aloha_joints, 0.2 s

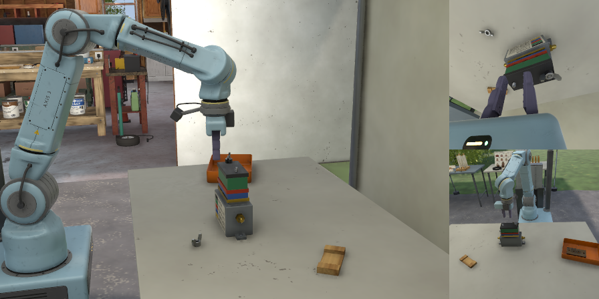R joints 9 14 -7 97 -21 81 -29, 501 -107 992, 0 1 -100, 18 98 1, 28. Torso joints 371. Camera 284 -1227 1292, 20 95 -25, 98 -21 -2
[0.150, 0.252, -0.118, 1.693, -0.360, 1.417, -0.508, 0.39, 0.371]

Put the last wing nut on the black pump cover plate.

[0.149, 0.255, -0.194, 1.756, -0.313, 1.344, -0.192, 0.39, 0.371]
